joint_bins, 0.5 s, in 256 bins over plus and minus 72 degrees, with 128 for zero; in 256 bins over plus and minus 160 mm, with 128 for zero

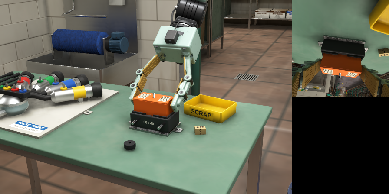R joints 51 50 112 -65 -43 20, 741 -557 79, 79 0 -61, 1 100 0, 114. Torso joints 163. Camera 1541 -139 424, -82 -46 -35, -47 88 -4

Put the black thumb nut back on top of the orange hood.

128 122 128 122 131 135 165 128
